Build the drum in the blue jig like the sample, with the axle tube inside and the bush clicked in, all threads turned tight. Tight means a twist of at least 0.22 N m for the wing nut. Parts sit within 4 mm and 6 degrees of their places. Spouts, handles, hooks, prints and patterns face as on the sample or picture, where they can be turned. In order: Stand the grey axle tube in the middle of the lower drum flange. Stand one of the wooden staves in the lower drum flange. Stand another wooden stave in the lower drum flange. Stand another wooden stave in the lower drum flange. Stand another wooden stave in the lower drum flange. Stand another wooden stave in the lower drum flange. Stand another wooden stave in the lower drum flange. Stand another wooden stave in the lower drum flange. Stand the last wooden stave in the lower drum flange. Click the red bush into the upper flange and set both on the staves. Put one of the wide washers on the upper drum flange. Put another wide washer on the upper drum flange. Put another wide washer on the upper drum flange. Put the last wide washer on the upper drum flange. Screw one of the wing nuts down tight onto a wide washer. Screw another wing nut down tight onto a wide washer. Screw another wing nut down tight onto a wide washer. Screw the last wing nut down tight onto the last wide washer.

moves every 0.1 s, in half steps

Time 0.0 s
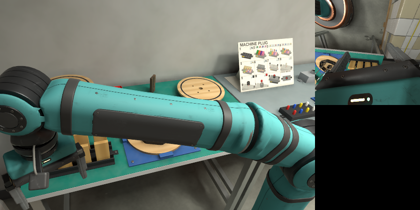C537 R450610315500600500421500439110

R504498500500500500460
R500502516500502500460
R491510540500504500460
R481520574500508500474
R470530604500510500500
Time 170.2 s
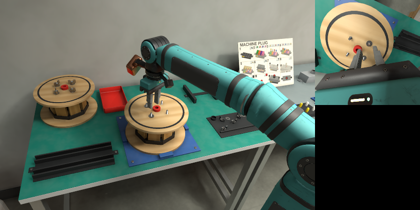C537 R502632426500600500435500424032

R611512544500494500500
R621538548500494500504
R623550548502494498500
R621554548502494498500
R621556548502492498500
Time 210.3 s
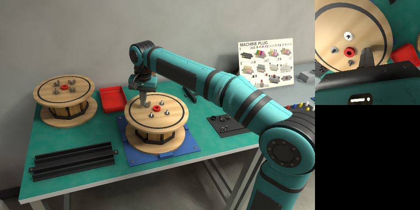C537 R490643439501600500401501514000

R505498546500486502500
R521498544500486502500
R538498531500486500500
R548496515500486500500
R550496495500486500500
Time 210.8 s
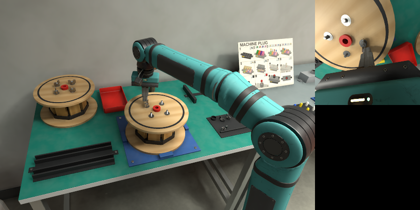C537 R493643446500600500400500504000

R548496479502486500500
R533496461502486500500
R515498450500486500500
R495498450500486500500
R479498454500486500500
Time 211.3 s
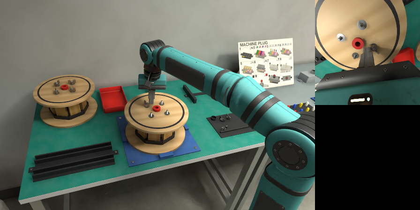C537 R499643440500600500400500494000

R462498469500486500500
R454498485500486500500
R452498505498486500500
R458498523498486500500
R473500540500486500500
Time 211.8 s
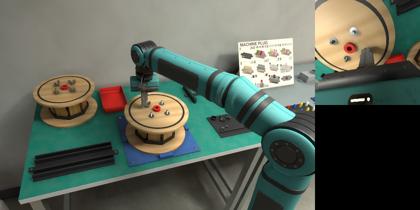C537 R491643438500600500401500484000

R489498546500484500500
R509498546500484502500
R527498540500486502500
R544496525502486502500
R550496507502486500500
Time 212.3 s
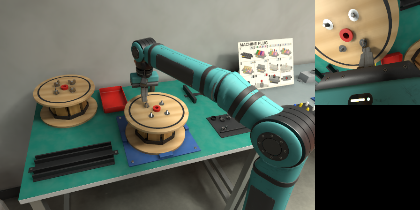C537 R492643446500600500403499474000

R550498489502486500500
R542498471500486500500
R525498458500486500500
R509498452500486498500
R501496462
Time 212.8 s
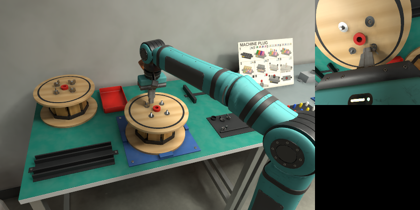C537 R499643443499600500406499466000

hold
hold
hold
R502490498
R502482500
